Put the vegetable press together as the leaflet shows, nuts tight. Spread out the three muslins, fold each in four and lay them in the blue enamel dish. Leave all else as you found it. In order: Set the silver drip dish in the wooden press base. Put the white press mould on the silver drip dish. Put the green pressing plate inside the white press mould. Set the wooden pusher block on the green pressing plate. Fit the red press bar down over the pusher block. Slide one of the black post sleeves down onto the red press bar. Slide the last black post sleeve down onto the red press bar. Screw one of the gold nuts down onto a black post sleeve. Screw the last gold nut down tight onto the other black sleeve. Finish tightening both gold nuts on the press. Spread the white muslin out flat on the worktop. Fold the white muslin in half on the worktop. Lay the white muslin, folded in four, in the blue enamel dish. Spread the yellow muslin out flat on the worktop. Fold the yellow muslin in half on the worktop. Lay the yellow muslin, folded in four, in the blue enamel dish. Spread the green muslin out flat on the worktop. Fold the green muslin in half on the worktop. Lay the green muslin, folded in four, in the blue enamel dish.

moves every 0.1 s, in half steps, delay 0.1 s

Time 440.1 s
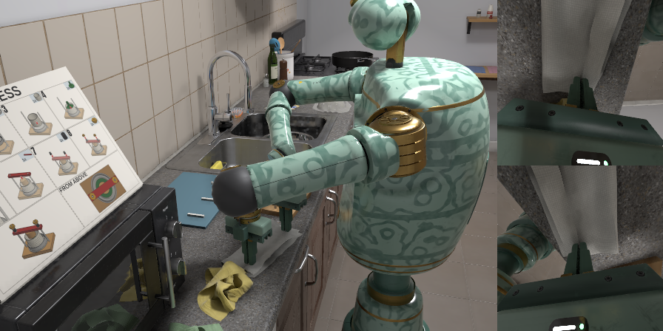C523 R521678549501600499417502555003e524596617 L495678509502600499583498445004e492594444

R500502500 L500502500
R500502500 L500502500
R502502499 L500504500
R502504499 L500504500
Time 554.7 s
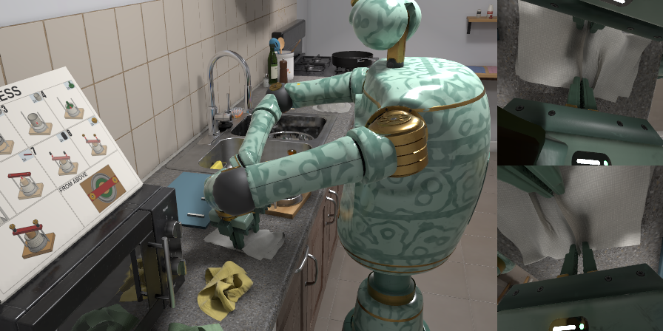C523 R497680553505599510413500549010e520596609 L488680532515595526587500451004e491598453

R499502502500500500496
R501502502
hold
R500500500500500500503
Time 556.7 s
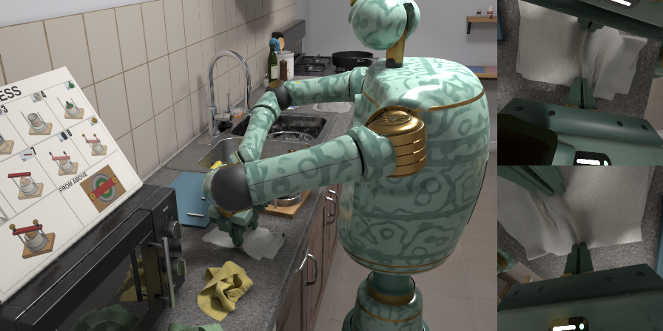C523 R497675553505599510413499549003e520592610 L487675532514596524587500451002e490594453

R503456497 L499458502
R503466497 L498466501496502501500
R502476499 L499476498
R502486499 L502488499498500501500
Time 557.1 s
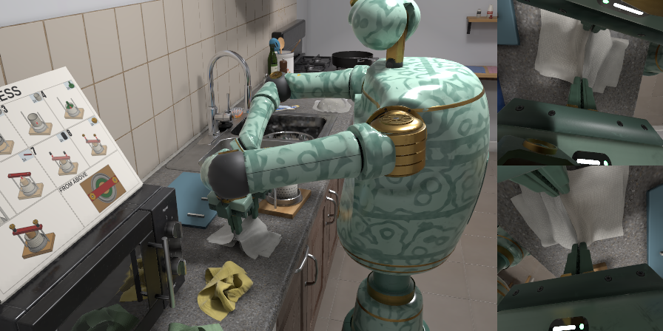C523 R497668553505599509413500550003e520588612 L487668533512597522587500450002e489590454

hold
hold
hold
hold
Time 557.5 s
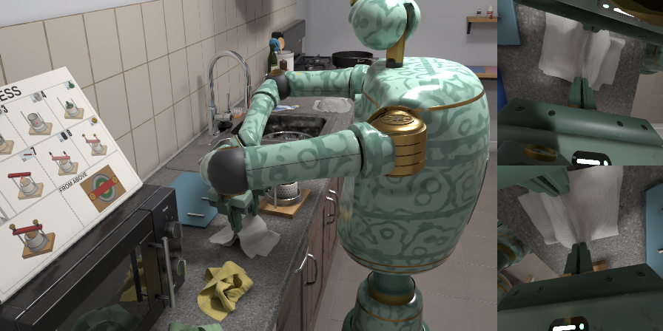C523 R497666553505599509413500550003e520587612 L487666533512597521587500450002e489588454

hold
hold
R500492500 L500492500
R501482498498500501500 L502486499502500499500
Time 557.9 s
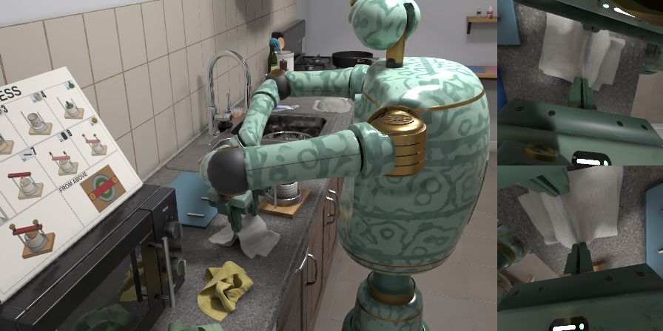C523 R497666553505599509413500550003e520587612 L487666533512597521587500450002e489588454

R503470497496500501500 L504478499
R505462497496500501500 L504474499504500499500
R505460495496500501500 L506472498503500497500
R506460492 L505472497503500497500
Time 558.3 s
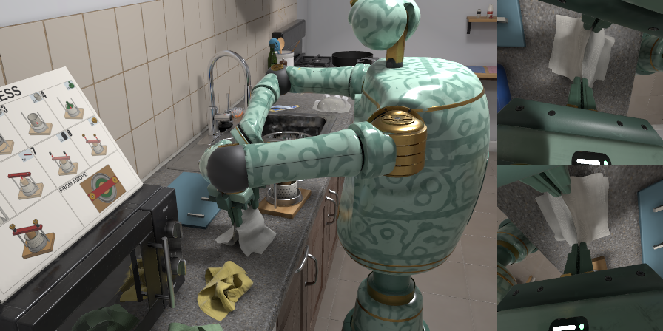C523 R498660552504600507413500550003e520583613 L487662533513597523587500450002e489586452

R506460492 L507472494505500497500
R510462491 L511472493507500496500
R512462489502500499500 L512474491507500496500
R513462486 L514476490507500496500
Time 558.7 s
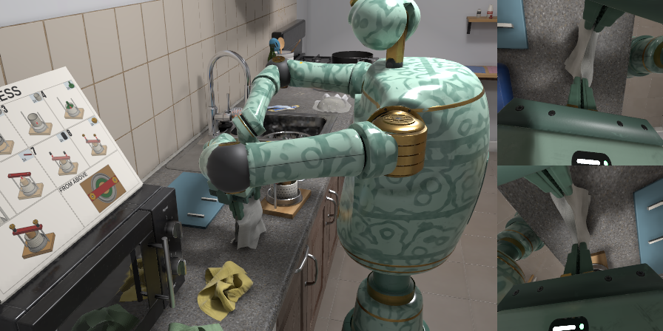C523 R499651551504600507413500550003e521577614 L489656531515595527587500451002e490584448

R515464486503500497500 L516478490507500496500
R517468485 L516480490507500496500
R513474488 L514484490505500497500
R510482489 L511488493503500497500
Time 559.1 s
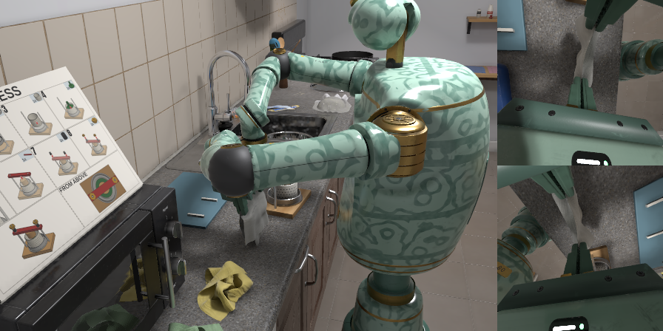C523 R502644548505600508413500550003e520571611 L492651529517593532587501451002e491583443

R507490494 L507494496
hold
hold
hold
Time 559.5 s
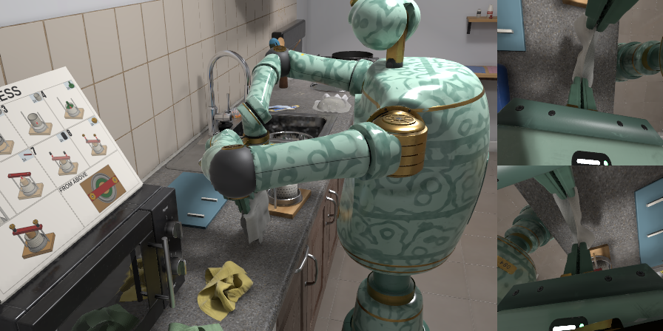C523 R503643547505599509413500550003e520569610 L493650528518593533587500451002e492583440

hold
hold
hold
hold
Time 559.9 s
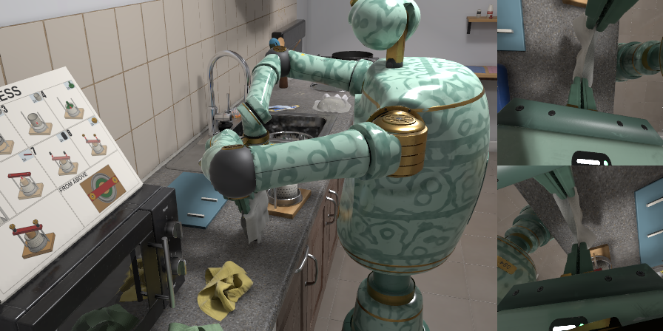C523 R503643547505599508413500550003e520569610 L493650528518593533587500451002e492583441

hold
hold
hold
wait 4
R502492499505500497500 L505498503503500497500
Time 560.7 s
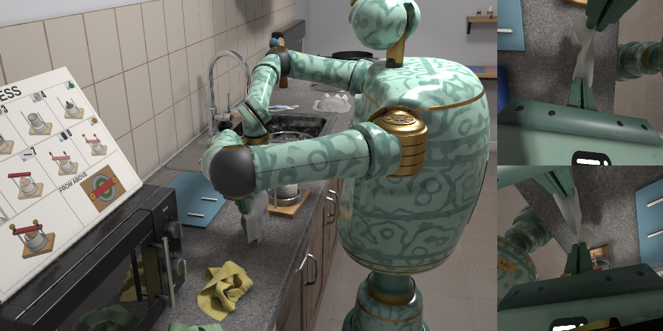C523 R503643547505599508413501550003e520569610 L493650528518593533587500451002e492583441

R504486501511500495500 L508498506509500496500
R508480500514498492500 L512498507514500492500
R510474499518498489500 L515496509518500489500
R508472500522500488500 L516496512520500489500
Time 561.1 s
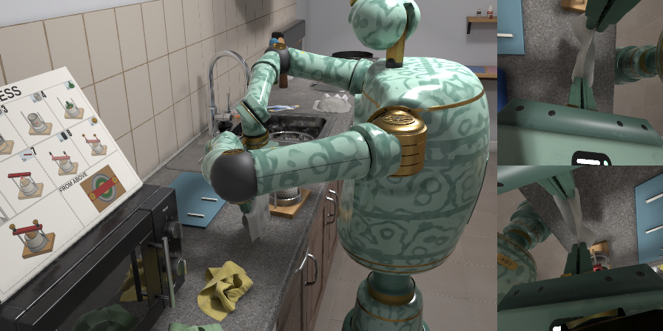C523 R504640547509599515413500549003e519566606 L494650529522590538587500451002e492585439

R506474500522500488500 L516496512520500489500
R506476498522500488500 L514496513520500489500
R506478498522500488500 L514498513520500489500
R504478499522500488500 L512498513520500489500e509524487
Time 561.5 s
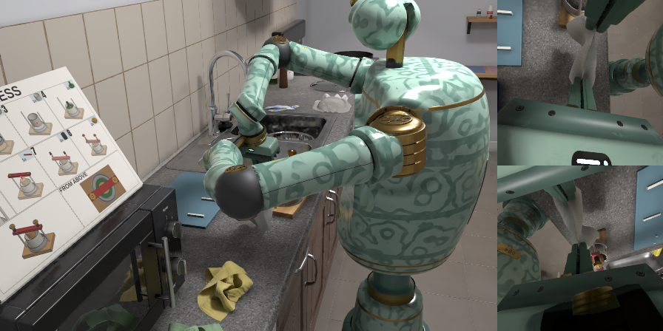C523 R505635547517594530413500549003e518559596 L497649532529582550587500451002e494591435

R502480499520500489500 L512496513518500491500
R502484499516500490500 L509496512516500492500
R502488499513500493500 L506500509511500493500
L503500503505500497500
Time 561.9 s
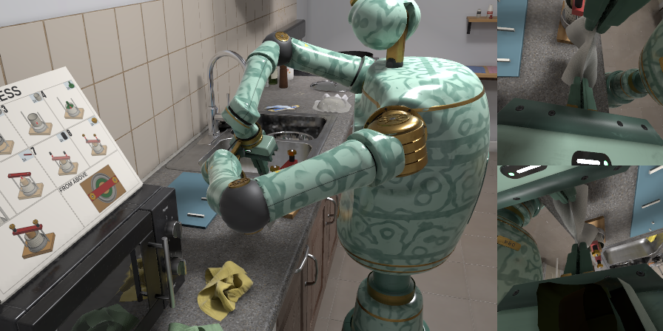C523 R506631547525587543413500549003e518555586 L499649535534572560587500451002e496596432

hold
hold
hold
hold
